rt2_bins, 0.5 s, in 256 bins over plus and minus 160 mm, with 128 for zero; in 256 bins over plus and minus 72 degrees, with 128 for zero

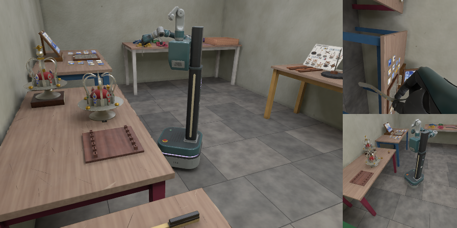R 467 -328 1023, 62 -53 -58, 65 76 -1, 0, tips 15 38 124, 16 53 125, 7 45 63, -10 43 56, -22 41 51. Base. Camera -306 1871 1308, 19 -90 -40, -97 -22 3

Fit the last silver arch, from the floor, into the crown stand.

0 128 128 128 128 128 128 254 128 128 128 128 128 128 128 128 128 128 128 128 128 128 128 135 164 155
